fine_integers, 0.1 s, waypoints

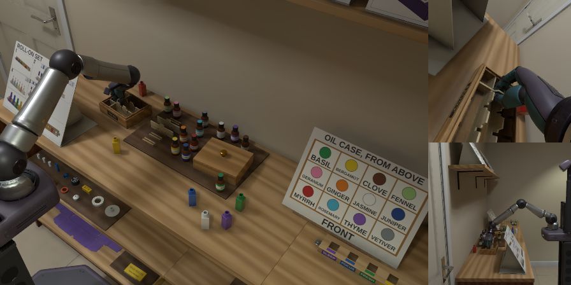R 683 203 45, 12 6 -99, 16 98 8, 1, tips 14 39 124, 23 54 126, 6 55 125, -11 43 56, -22 42 51. Base. Camera -330 -1042 1207, 60 43 -67, 59 -80 2
68345,20318,4513,2558,30146,1080,66,1443,3868,12407,2321,5356,12551,627,5513,12517,-1054,4308,5600,-2213,4156,5119,0,0,0

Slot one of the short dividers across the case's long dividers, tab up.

68345,20318,6513,2554,30151,1074,1098,1443,3468,12407,2342,5903,12561,626,6058,12532,-1076,4338,5587,-2144,4075,5187,-51,-14,-1
